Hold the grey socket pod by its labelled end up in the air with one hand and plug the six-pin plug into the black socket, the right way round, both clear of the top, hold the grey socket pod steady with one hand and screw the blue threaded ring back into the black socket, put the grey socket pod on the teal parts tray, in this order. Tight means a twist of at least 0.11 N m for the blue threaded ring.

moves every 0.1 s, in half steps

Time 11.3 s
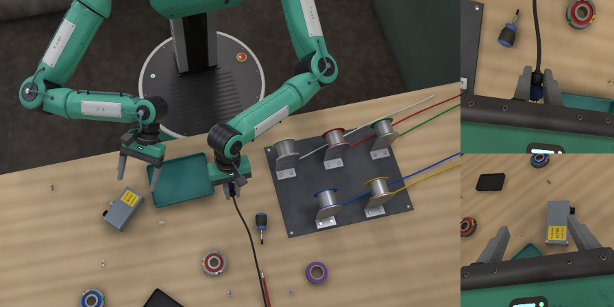C569 R444844353476564427407504535088e373835420 L511850346510591459403500478018e571822431

R478568505505520503500
R475576504507524502500
R474578503505524503500
R476576499504518502500
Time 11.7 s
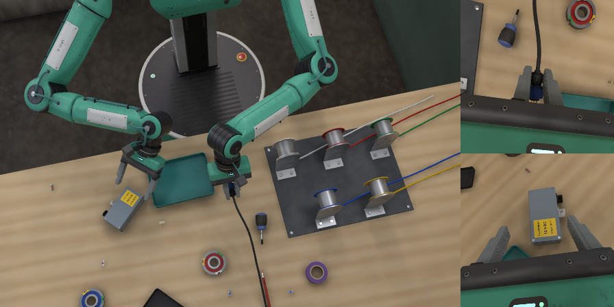C569 R439861353463566435414500550088e374841422 L511850346510591459403500478018e571822431

R479572496501510502500
R481564492
R486552488
R491540489
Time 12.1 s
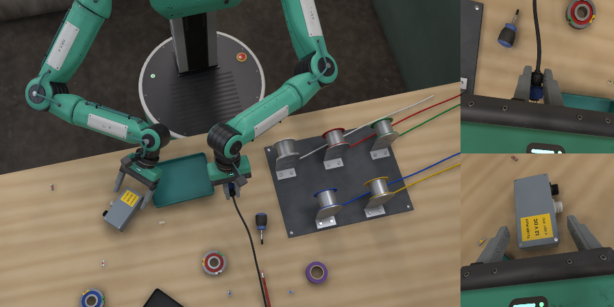C569 R435873351460567437415500553088e373845426 L511850346510591459403500478018e571822431

R494532489
R497524492
R496516495
R499508498
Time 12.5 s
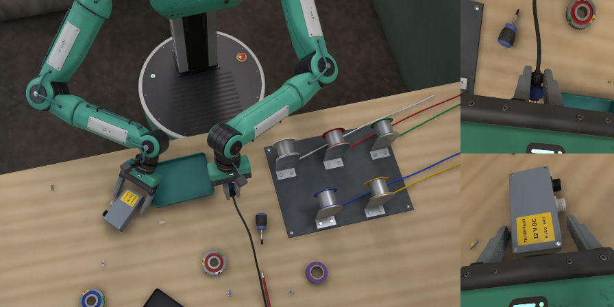C569 R434879348461567437415500553088e373846427 L511850346510591459403500478018e571822431

hold
hold
hold
R501496502500500500460
R501496502500500500460
